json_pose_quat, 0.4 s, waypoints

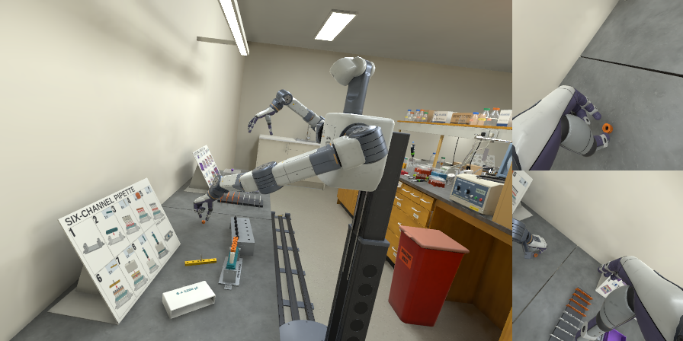R 376 -409 462, 0 0 -100, 100 0 0, 96, tips 15 -12 123, 21 106 124, 4 106 125, -13 107 122, -28 104 102. L 612 -186 35, 0 0 -100, -85 52 0, 13, tips 15 -27 125, 15 -67 125, 7 -44 74, -10 -41 66, -21 -39 59. Base. Camera 434 1026 565, -4 -98 -22, -99 2 12
{"right": {"position": [0.376, -0.409, 0.462], "rotation": [0.000, 0.707, 0.707, 0.000], "gripper": 0.096, "thumb": [0.015, -0.012, 0.123], "index": [0.021, 0.106, 0.124], "middle": [0.004, 0.106, 0.125], "ring": [-0.013, 0.107, 0.122], "little": [-0.028, 0.104, 0.102]}, "left": {"position": [0.612, -0.186, 0.035], "rotation": [0.000, 0.490, -0.871, 0.000], "gripper": 0.013, "thumb": [0.015, -0.027, 0.125], "index": [0.015, -0.067, 0.125], "middle": [0.007, -0.044, 0.074], "ring": [-0.010, -0.041, 0.066], "little": [-0.021, -0.039, 0.059]}, "base": [0.000, 0.000, 0.000]}

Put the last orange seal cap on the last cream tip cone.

{"right": {"position": [0.376, -0.409, 0.461]}, "left": {"position": [0.611, -0.185, 0.015], "gripper": 0.005, "thumb": [0.015, -0.033, 0.125], "index": [0.015, -0.062, 0.125], "middle": [0.006, -0.044, 0.074], "ring": [-0.010, -0.041, 0.065]}, "base": [0.000, 0.000, -0.001]}
